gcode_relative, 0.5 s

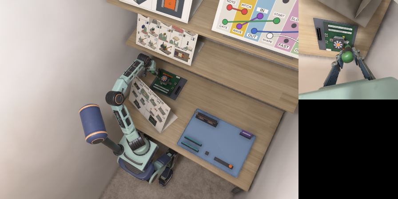R 574 188 205, 22 3 -97, -39 92 -6, 32. Base. Camera -117 -563 1800, 26 37 -89, 52 -83 -19

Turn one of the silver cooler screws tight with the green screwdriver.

G91 G1 X-3.4 Y3.6 Z0.0 A-11.9 B4.7 C58.1 S24.3
